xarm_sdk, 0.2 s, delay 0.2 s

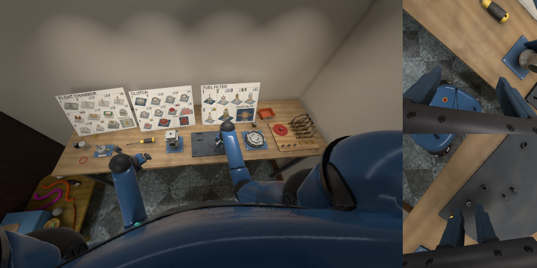R 474 -234 59, 0 0 -100, 70 71 0, 23. L 418 250 174, 37 4 -93, 40 -91 13, 94. Base. Camera 99 -14 864, 53 -11 -84, -21 -98 0
right.set_servo_cartesian([474.0, -234.0, 59.4, 179.9, -0.1, 135.4])
right.set_gripper_position(204)
left.set_servo_cartesian([418.0, 249.8, 174.0, 172.3, -20.5, 26.7])
left.set_gripper_position(850)
base.move(0.0, 0.0, 0.0)

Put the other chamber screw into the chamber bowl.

right.set_servo_cartesian([472.0, -236.1, 59.1, 180.0, -0.2, 119.3])
left.set_servo_cartesian([417.9, 249.8, 174.1, 172.3, -20.6, 26.7])
